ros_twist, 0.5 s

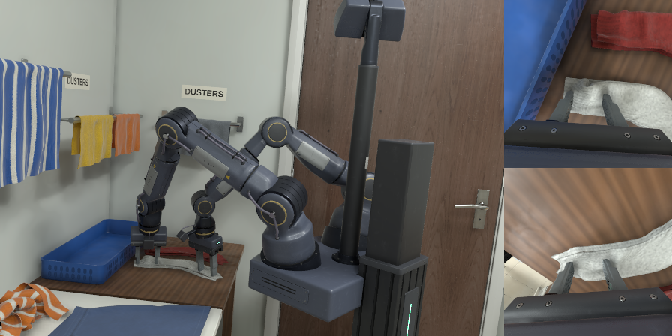R 388 145 18, 1 -17 -98, 100 5 0, 48. L 566 252 19, 29 -19 -94, -55 -84 0, 48. Base. Camera -678 1130 552, 67 -73 -13, -73 -68 8

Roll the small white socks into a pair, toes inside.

right_twist: {linear: {x: -0.014, y: -0.002, z: 0.026}, angular: {x: 0.14, y: -0.04, z: 0.00}}
right_gripper: {position: 0.038}
left_twist: {linear: {x: -0.018, y: 0.016, z: 0.052}, angular: {x: 0.00, y: 0.00, z: 0.00}}
left_gripper: {position: 0.048}
cmd_vel: {linear: {x: 0.000, y: 0.000}, angular: {z: 0.000}}
